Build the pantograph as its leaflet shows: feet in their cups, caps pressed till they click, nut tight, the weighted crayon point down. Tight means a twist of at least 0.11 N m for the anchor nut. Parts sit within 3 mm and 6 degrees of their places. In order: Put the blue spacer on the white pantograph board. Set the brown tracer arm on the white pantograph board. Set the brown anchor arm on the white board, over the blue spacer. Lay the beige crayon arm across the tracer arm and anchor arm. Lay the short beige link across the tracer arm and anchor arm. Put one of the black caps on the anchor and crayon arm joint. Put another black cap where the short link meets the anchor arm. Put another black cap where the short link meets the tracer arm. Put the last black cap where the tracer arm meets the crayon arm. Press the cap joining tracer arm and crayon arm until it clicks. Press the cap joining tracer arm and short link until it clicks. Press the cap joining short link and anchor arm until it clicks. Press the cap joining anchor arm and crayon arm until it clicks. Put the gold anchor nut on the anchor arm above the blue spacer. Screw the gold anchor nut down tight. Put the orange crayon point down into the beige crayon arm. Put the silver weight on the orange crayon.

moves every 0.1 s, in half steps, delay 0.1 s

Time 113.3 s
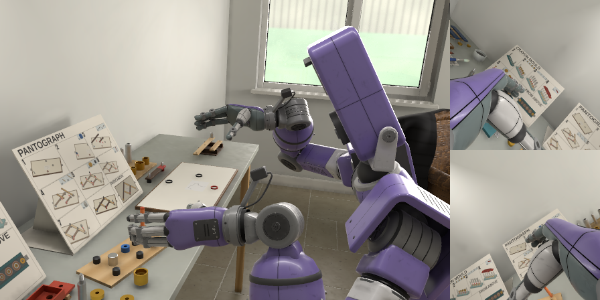C518 R494571509428531438432484571096t515488623i521606624m504606625r487607622e561609577 L474591423444528578581502558096t515512623i521394624m504394625r487393622e538647374

hold
R500496500 L500496500
R502486499e502488499 L502486499e499490504
R502474499e504476499 L502474499e500478506
R502462499e506464500 L502462499e502466508
R500454500e506456498 L500454500500500500500e500458506
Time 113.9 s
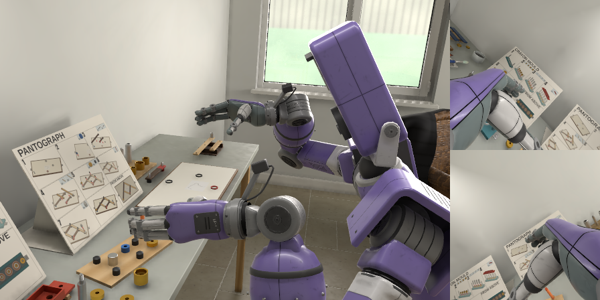C518 R495566509428531438432483571096t515488623i521606624m504606625r487607622e561604577 L474585423444528578581502558096t515512623i521394624m504394625r487393622e538642375

R500444500501500502500e503448497 L500444500e494448506
R500444500e501450497 L500444500e491448505
R500448500e501452497 L500448500e493452504
R502456499e504456499 L500456500501500502500e499458504
R502460499e506460498 L500460500e502464506
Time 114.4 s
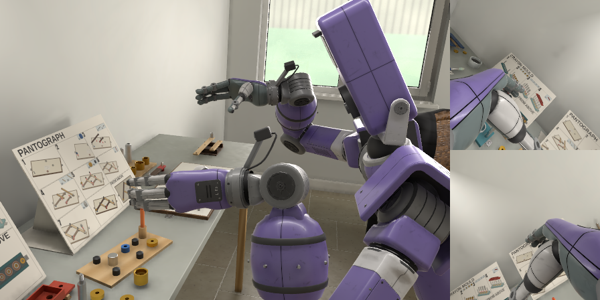C518 R495552509428531438432483571096t515488623i521606624m504606625r487607622e562591576 L474571423444527578581502558096t515512623i521394624m504394625r487393622e536630376

R500460500e504460499 L500460500e500462506
R500458500e506460498 L500458500e499460504
R500462500e506462498 L500460500e504460505
R500458500e506458498 L500458500e504458505
R500454500e508456498 L500456500e504456505
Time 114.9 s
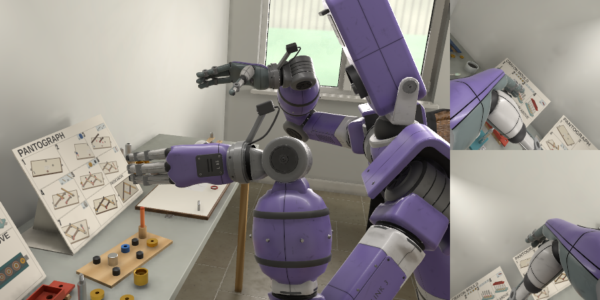C518 R495541509428531438432483571096t515488623i521606624m504606625r487607622e563580576 L475560423444527578581502558096t515512623i521394624m504394625r487393622e537619378

R500456500e508456499 L500456500e504458507
R500454500e510454499 L500454500e503456510
R500458500e512454498 L500458500e505458509
R500460500e512458498 L500462500e509462510
R498468501e516462499 L500468500e514466512
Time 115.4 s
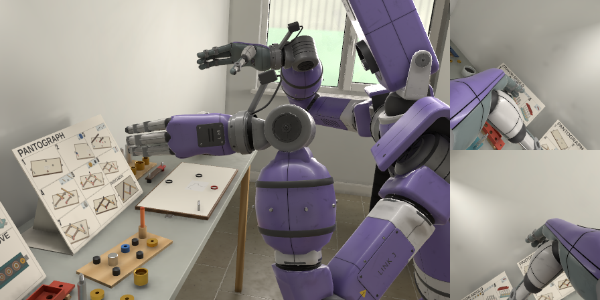C518 R495530509428531438432483571096t515488623i521606624m504606625r487607622e565568575 L475549423444527578581502558096t515512623i521394624m504394625r487393622e538608380

R498476501e521468499 L498478501499500498500e521472514
R496494501499500498500e515484499 Le516486511
L498500501
R498506501
hold
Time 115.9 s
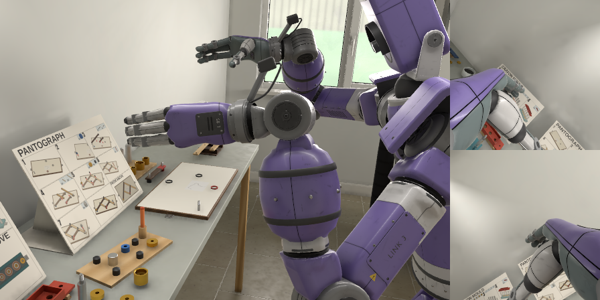C518 R494528509428531438432484571096t515488623i521606624m504606625r487607622e568565575 L474547423444528578581502558096t515512623i521394624m504394625r487393622e541605382

hold
hold
B500499501
B502496503
B505491506
B507486509
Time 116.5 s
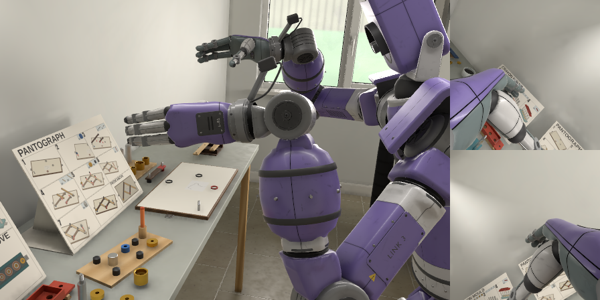C518 R494527509428531438431483571096t515488623i521606624m504606625r487607622e567565577 L474547423444528578581502558096t515512623i521394624m504394625r487393622e541605383

R497500505 B509482512
B511478514
B513474517
B515471519
B517468521
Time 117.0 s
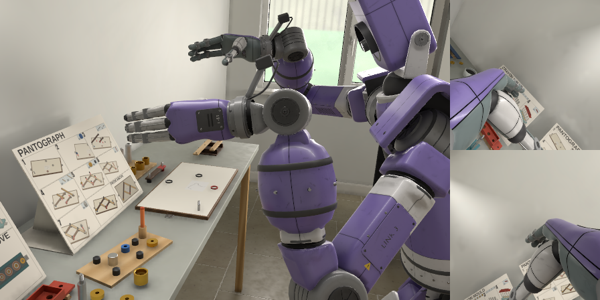C518 R488527515431531434428483567096t515488623i521606624m504606625r487607622e556565587 L473547428440528575578502562096t515512623i521394624m504394625r487393622e542605392

B518466523
B519464524
B520462525
B520461526
B520462526
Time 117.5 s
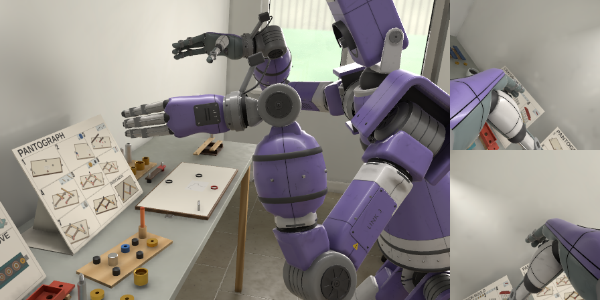C518 R477527524437531429422483561096t515488623i521606624m504606625r487607622e539565602 L469547436433528569572502569096t515512623i521394624m504394625r487393622e541605407

B520462525
B520463525
B519464524
B517466523
B516468521
